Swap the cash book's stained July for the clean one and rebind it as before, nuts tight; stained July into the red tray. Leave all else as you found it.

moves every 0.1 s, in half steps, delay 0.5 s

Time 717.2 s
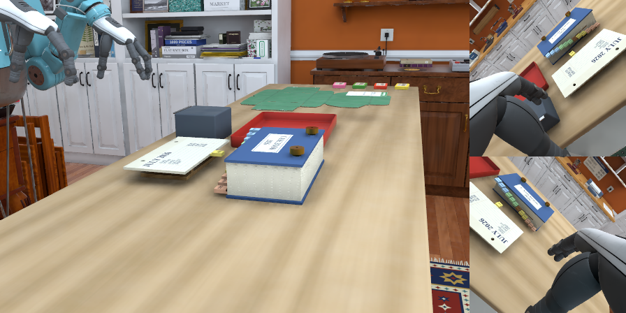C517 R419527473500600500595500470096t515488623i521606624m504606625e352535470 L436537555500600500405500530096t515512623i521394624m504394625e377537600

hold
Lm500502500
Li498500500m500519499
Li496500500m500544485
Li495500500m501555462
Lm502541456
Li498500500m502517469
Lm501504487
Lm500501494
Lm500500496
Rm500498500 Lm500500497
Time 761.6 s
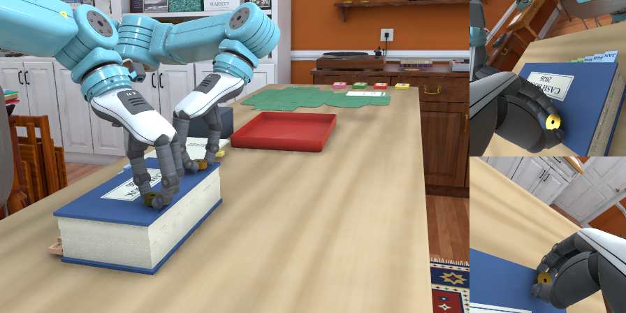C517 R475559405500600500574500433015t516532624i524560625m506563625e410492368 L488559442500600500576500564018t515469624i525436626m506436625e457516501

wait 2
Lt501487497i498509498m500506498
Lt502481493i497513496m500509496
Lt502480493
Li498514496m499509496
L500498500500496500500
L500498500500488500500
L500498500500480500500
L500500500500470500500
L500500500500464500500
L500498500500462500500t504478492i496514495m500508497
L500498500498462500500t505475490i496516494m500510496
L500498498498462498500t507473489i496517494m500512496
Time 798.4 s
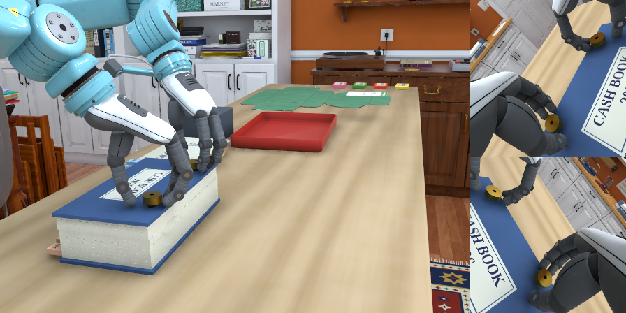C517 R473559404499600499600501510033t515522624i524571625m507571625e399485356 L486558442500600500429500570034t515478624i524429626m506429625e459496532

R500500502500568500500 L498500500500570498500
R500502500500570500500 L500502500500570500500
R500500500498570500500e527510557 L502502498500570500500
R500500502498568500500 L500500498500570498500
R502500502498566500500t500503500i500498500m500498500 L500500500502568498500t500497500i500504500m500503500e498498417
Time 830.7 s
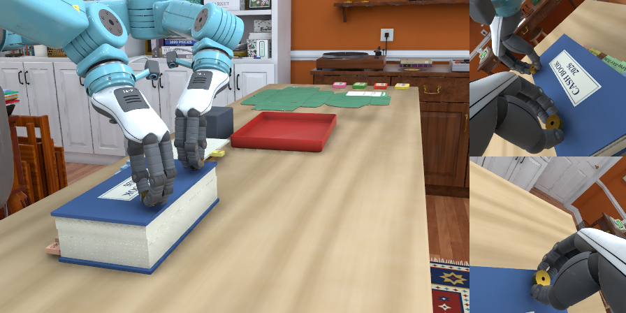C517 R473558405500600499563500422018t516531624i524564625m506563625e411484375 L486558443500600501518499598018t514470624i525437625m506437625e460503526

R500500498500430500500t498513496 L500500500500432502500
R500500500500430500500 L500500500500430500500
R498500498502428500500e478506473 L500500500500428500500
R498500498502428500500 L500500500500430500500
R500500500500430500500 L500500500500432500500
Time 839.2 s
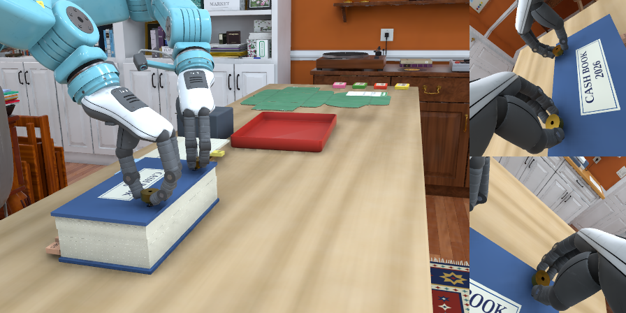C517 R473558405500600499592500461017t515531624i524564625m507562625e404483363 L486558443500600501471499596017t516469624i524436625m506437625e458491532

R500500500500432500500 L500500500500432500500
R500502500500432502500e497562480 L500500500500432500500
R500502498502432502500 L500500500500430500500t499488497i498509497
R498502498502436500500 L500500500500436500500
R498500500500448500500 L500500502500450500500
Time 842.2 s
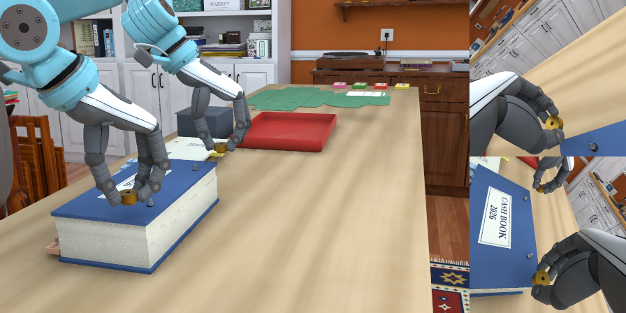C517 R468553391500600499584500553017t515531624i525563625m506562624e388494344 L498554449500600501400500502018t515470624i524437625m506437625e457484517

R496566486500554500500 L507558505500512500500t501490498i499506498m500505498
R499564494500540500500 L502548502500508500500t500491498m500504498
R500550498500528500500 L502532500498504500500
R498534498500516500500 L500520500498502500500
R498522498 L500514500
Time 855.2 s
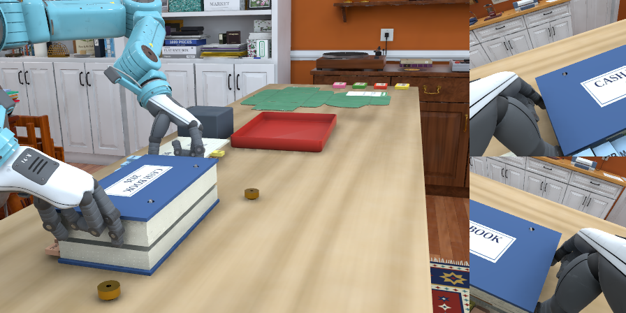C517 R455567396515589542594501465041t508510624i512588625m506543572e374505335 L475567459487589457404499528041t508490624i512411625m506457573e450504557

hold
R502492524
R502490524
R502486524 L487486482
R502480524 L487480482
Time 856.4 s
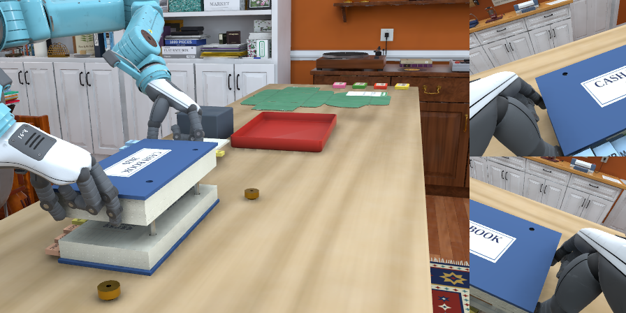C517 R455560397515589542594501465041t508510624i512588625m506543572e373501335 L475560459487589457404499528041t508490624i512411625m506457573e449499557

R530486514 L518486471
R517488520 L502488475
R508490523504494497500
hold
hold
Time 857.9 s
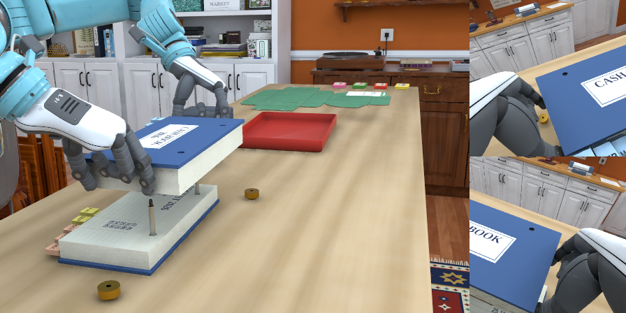C517 R466551399515589542593501464041t507510623i512588625m506543572e378496341 L487551461486589457404499529041t508490624i512411625m506457573e452493558

B501557501
B501561501
B501564501
B501567501
B501569501
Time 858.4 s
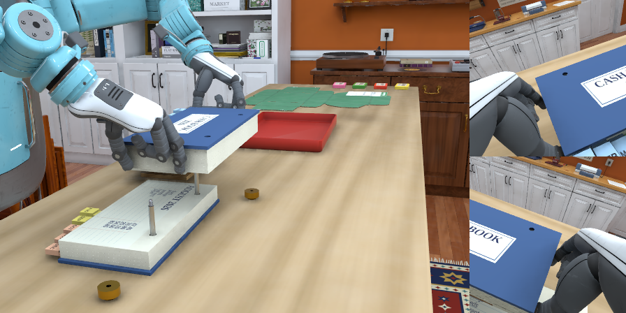C517 R474551421515589543593501464041t507510623i512588625m506543572e386496361 L495551483486589457404499529041t508490624i512411625m506457573e459493578

B501569502
B501570502
R501492522 B501570501
B501569501
B501567501
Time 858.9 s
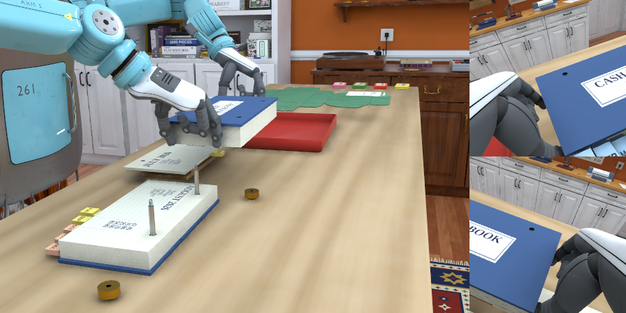C517 R485551451515589543593501464041t507510623i512588625m506543572e398496394 L506551513486589457404499528041t508490624i512411625m506457573e471493611

B501565501
B502562501
B501558501
B501554501
B501549501
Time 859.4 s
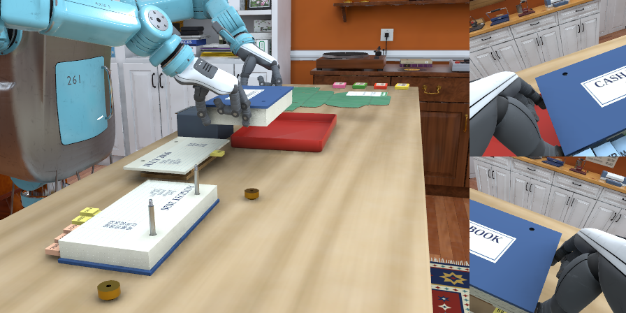C517 R500551493515589543594501465041t507510623i512588625m506543572e412496431 L520551555486589457404499528041t508490624i512411625m506457573e483493649

B501544501
B501538501
B500532501
B500526501
B500519500
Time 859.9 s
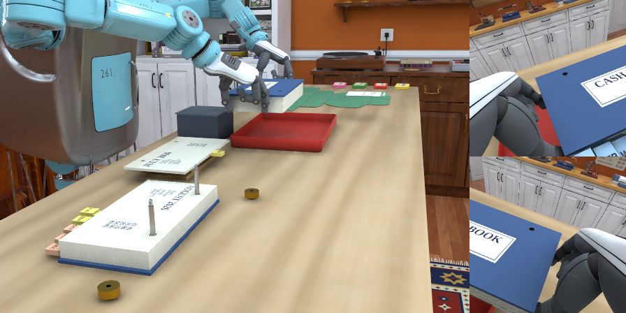C517 R511551524514589543594501465041t507510623i512588625m506543572e423496463 L531551587486589457404499528041t508490624i512411625m506457573e494494681

B501512500
B500506500
hold
hold
hold
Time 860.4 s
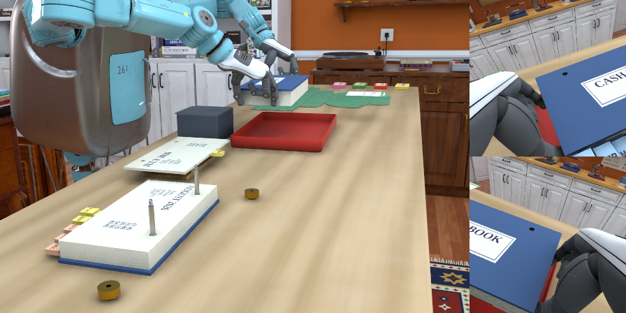C517 R517551542514589543594501466041t507510623i512588625m506543572e431496483 L537551605487589456404499527041t508490624i512411625m506457573e500494701

hold
hold
hold
R505498521 L493498479
R511506519 L498506476
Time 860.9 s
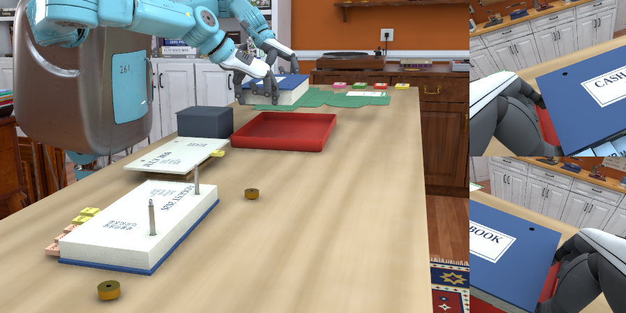C517 R518551544514589543594501466041t507510623i512588625m506543572e431496486 L538551607487589457404499527041t508490624i512411625m506457573e501493704

R519518517 L506518475
R526526514 L514524472496510499500
R530532514 L518530471
R530532514 L520532469
R528532514 L518534471
R525532516 L514532472
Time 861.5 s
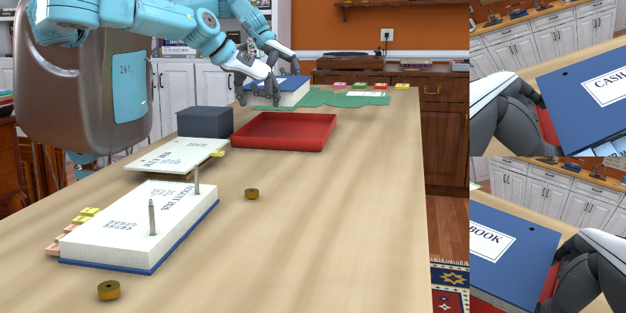C517 R519553544514589543594501466041t507510623i512588625m506543572e432496486 L539552606486589457404499527041t508490624i512411625m506457573e502494703

R519532519504494497500 L506532475
R511530521e518516511 L498530476e509516480
R505526521e513514508 L492526477
R503522522e511516506 L489524479
R504518524e509514507 L489518479
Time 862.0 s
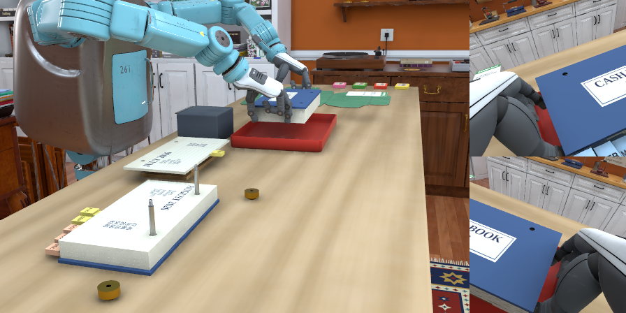C517 R526563542514589543594502466041t508510624i512588625m506543572e437502488 L546562604486589457404499529041t509490624i512412625m506457573e505499698

R504512524e509510507 L489512479
R502506524 L489506479
R502504524 L489504479
R502502524 L489500479
R502504524
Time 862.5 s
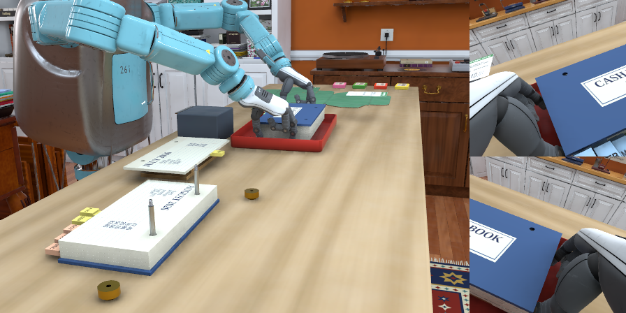C517 R528573541514589543594502465041t508510624i512588625m506543572e440507490 L549572603486589457404499529041t508490624i512412625m506457573e507504695

hold
hold
R501504518 L491498483
R502504514 L494498487
R501504508 L497498492
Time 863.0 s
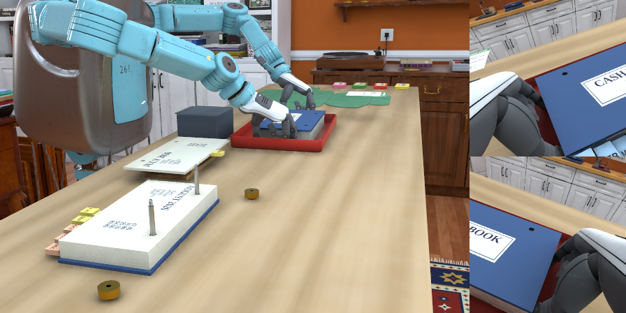C517 R528575541514589543594501465041t508510623i512588625m506543572e440508490 L549576603486589457404499529041t509491624i512412625m506457573e507506694

R500504502 L500496498
R498504498t506498501i503498501m500500501 L502496502t505501500i503502500
R497502496t504497500i502501500 L505496503t504503500i502500500m500500501
R497500494t503496500i501502500m500500502 L505494505t503504500i502498500
R499494492i501502500 L503490508
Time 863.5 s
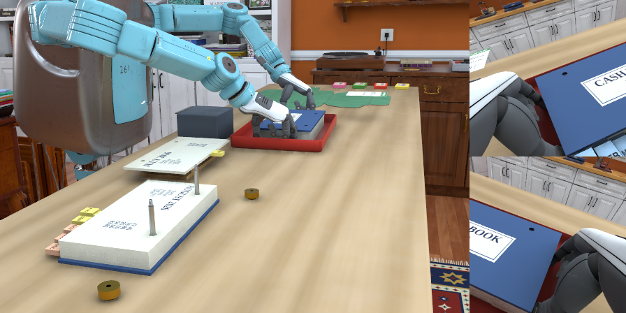C517 R528575541514589543594502466041t509509623i512588625m506543572e440508490 L549576603486589457404499530041t509491624i512412625m506457573e507507694

R498484490 L503482510m500500501
R496472488t500502500i500498500 L503472510t500499500i500501500
R497456490i500498500m500500499 L503458510t500497500i500503500m500500499
R499444492m500501500e489462496 L501444508m500499500e494460511
R499434496t500502500i500499500m500500499e491458497 L501434506m500500499
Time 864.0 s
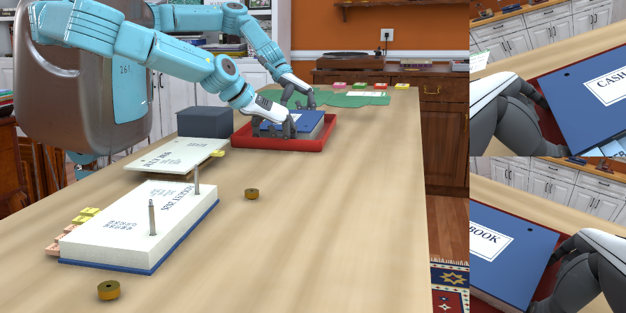C517 R528576540514588545595501468044t514507624i515587625m506543573e439508489 L550575604485588456405500532044t514493624i515413625m506457573e506506696

R499430496t500501500m500500501e487462496 L501432504m500500501
R500442498e490470498 L500444502
R500458500 L500458500
R500478500 L500478500
hold
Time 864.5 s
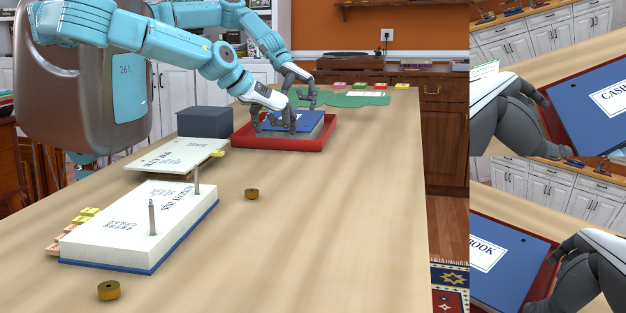C517 R527567537514588545595501468043t515507624i515587625m506544574e436503488 L550566606485588456405500532043t515493624i515414625m506456574e505500698

hold
hold
hold
hold
L500500498
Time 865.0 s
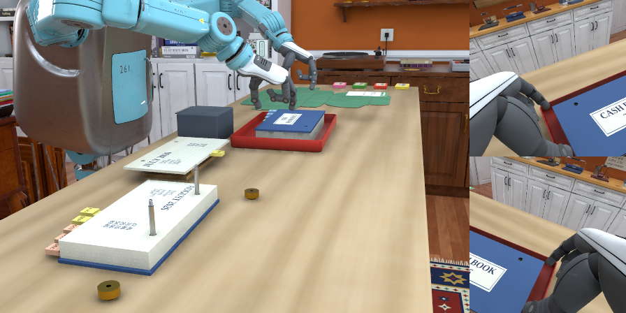C517 R527553537514588545595501468042t515508624i515586625m506544575e434496487 L550553607485588456405500532042t515492624i515414625m506456574e503493700

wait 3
Rt500499501i500502500
Rt500489500i501509498m499504512
Rt500474496i503528492m498524533
Rt501463486i505537484m498565537
Rt503468483i505528487m499578520
Rt500482487m500558501
Rt499493493i501508495
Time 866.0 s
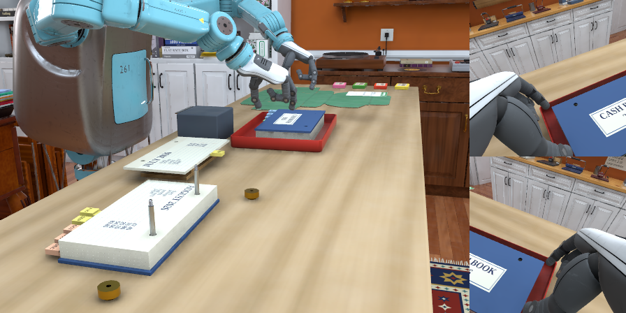C517 R527553536514588545595501468043t515507624i515586625m506544575e434496487 L550553607485588456405500532042t515492624i515414625m506456574e503493700

Rt498497496m500510495
Rt499499498m500506497
R492498501498494500500i500501499 L498498502500502500500
R480496501494484501500 L493496505500504500500
R460492502486470502500 L485494508498506498500
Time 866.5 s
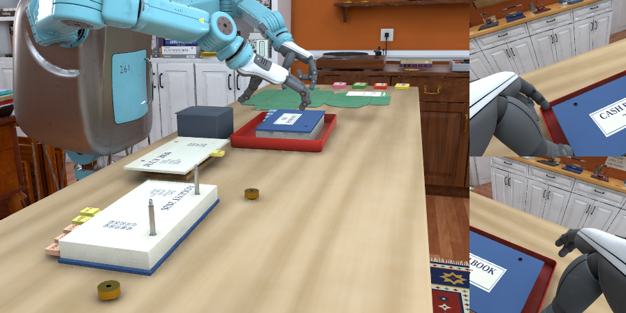C517 R527553537514588545595501468096t517466609i521625611m504620613e434496487 L550553607485588456405500532042t515492624i515414625m506456574e503493700

R440490503478454503500 L480492513497510496500
R422486508472440502500 L474488518499514496500
R412486509469434499500 L473488520499516496500
R408486508471432494500e451492483 L471488521497516496500
R408486508471430492500 L468488519497516496500
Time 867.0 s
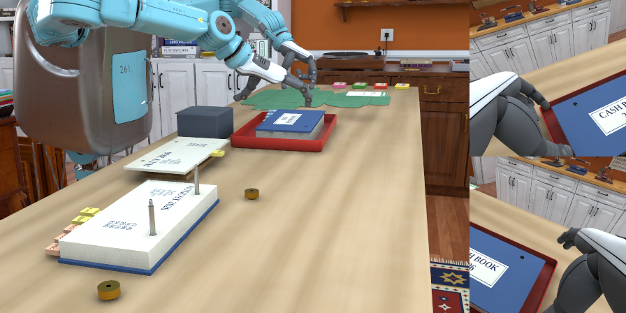C517 R525553537511589544596501474096t515464606i521630607m504630608e433495487 L550553607484588456406500533042t515492624i515414625m506456574e503493701

R412486509472430490500 L471488521497518496500
R420488508478428487500 L471486521497518496500
R440492505484428488500 L471488521498516498500
R464498501491426493500 L470488519498516498500e481500523
R484502500495424497500 L472488518498516498500
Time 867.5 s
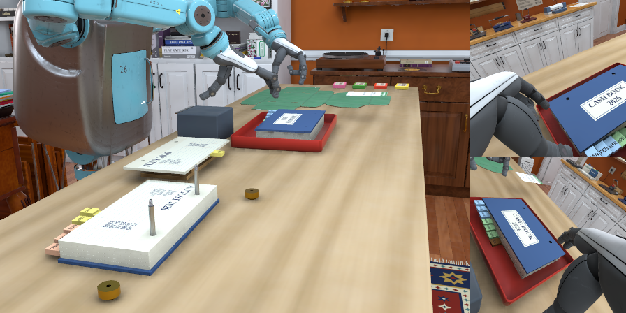C517 R504550537495598521597499526096t515464606i521630607m504630608e422493482 L543550612482588456410504544042t515492624i515414625m506456574e499493708

R496504501500424498500 L471488521497516496500
R500504500500424500500 L471490521497516496500
R500504500500422500500e559500517 L471488521498516498500
R500504500500422500500 L471488521498516498500
R502502500500424500500 L471488521498516498500
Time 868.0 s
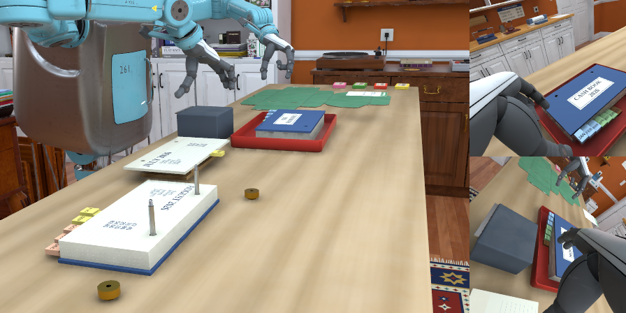C517 R486548538500600500560500580096t515464606i521630607m504630608e413495480 L535546617478588457418508557042t515492624i515414625m506456574e493494716

R502502500498424500500 L470488519495516497500
R500504500498424500500e562498533 L470488519495516497500
R500504500500424500500 L471488521496516499500
R500504500500424500500 L471488521498516498500
R500504500498426500500e548498535 L472488518498516498500
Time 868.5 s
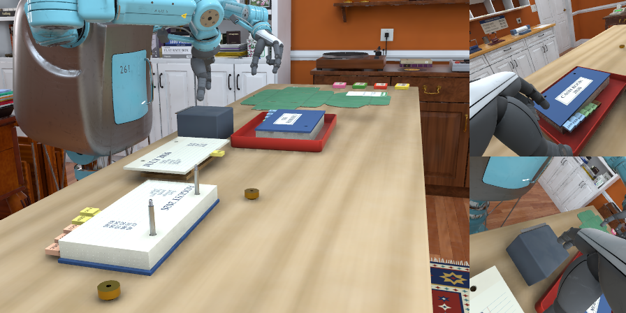C517 R485549538500600501493500600096t515464606i521630607m504630608e427497484 L527543623475588459428512569042t515492624i515414625m506456574e487497723

R500504500498430498500 L472488518496516499500
R502502500500442498500 L476490516496514499500
R500502500500458500500 L483494511498510500500
R500502500498476500500 L493496505
R500500500498490500500 L498498502500502500500
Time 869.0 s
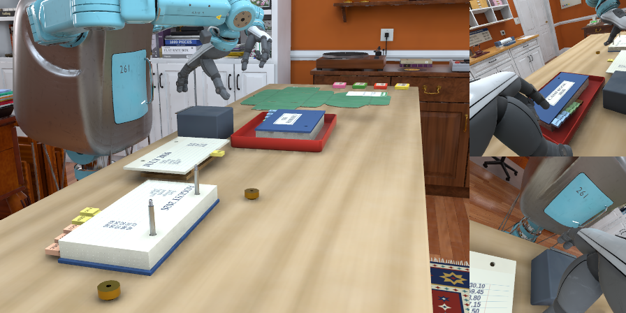C517 R485549538500600501429499571096t515464606i521630607m504630608e443498492 L519540628471587460439516578042t515492624i515414625m506456574e481500728

R500500500500498500500
hold
hold
B500496499
B501484498
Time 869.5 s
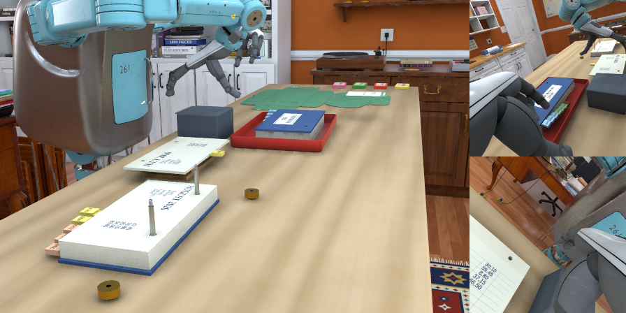C517 R486550538500600500405500531096t515464606i521630607m504630608e450498499 L513537632468586461448518583042t515492624i515414625m506456574e478501731

B502469496
B502456494
B502449492
B502449492
B502456494
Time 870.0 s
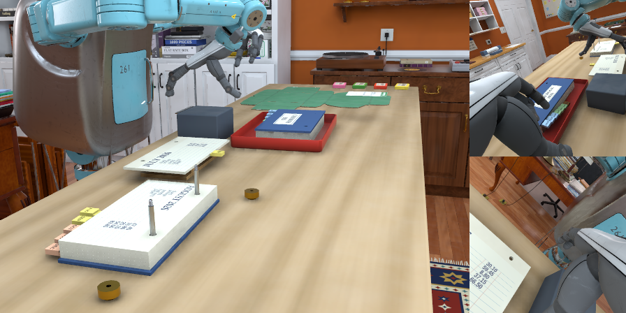C517 R485550538500600500405500531096t515464606i521630607m504630608e450498498 L513537632468586461448519584042t515492624i515414625m506456574e477502730

B502468496
B501483498
L501502506
hold
hold
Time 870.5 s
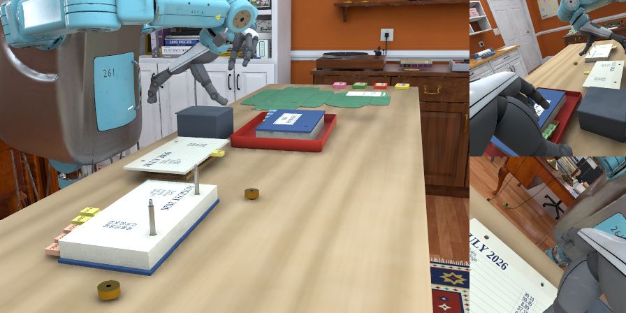C517 R477550513500600500406500533096t515464606i521630607m504630608e441498474 L507537606467586462450519585042t515492624i515414625m506456574e474501706

hold
hold
hold
R500502500
R500510500
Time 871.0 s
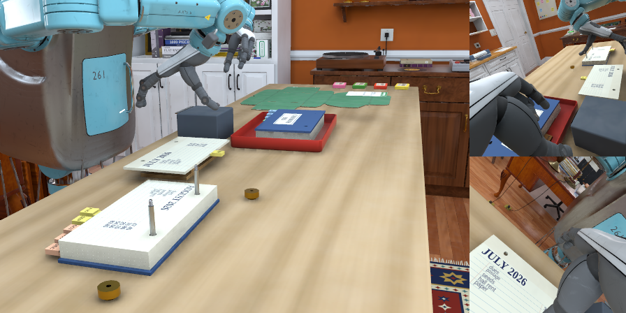C517 R474550504500600500406500534096t515464606i521630607m504630608e438498465 L505537597467586462451519585042t515492624i515414625m506456574e472502697

R498520502
R499536504
R499552506500498500500
R497558507
R497556505
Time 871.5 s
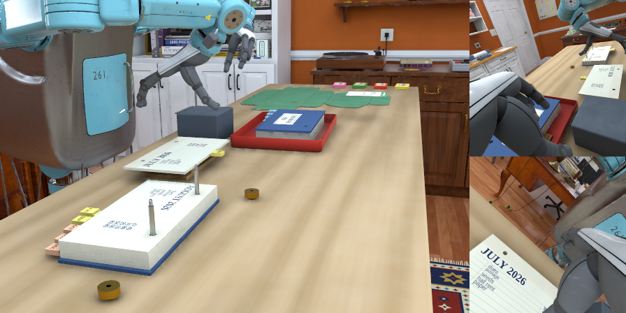C517 R474550504500600500406500534096t515464606i521630607m504630608e438498465 L505537597467586462451519585042t515492624i515414625m506456574e472502697

R499544504e505514503
R498528502
R500512502
R500504500
hold
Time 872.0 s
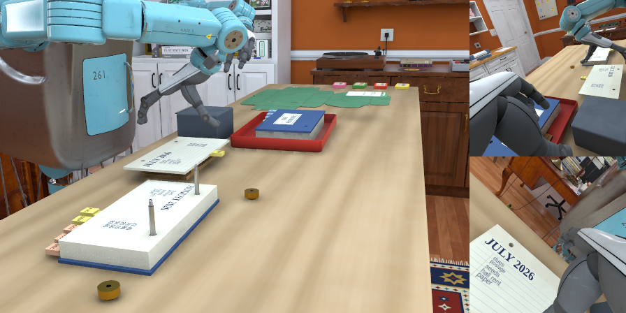C517 R474561505500600500406500533096t515464606i521630607m504630608e439504466 L505537597467586462451519585042t515492624i515414625m506456574e472502697

hold
R500506500t500501501i500498501m500499500
R500514500t500505504i500495503m500497501
R500520500t500501501i500498501m500499500
R500522500t500506504i500496502m500498501
R500522500t500511507i500492504m500496502
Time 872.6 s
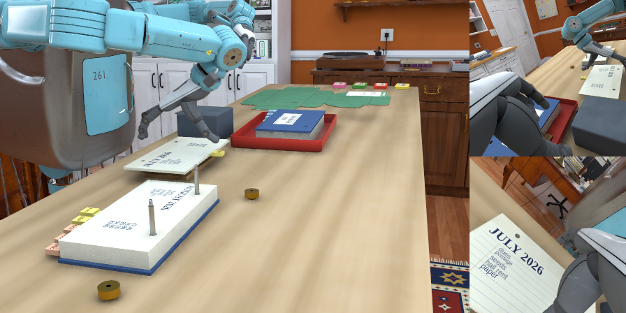C517 R473567505500600500406500533096t515464606i521630607m504630608e439506466 L505537597467586462451519585042t515492624i515414625m506456574e472502697

R500520500t500512508i500491505m500495503
R500512500t500495497i500505498m500501501
Rt500490494
Rt500489493
Rt500499500i500498502m500498502
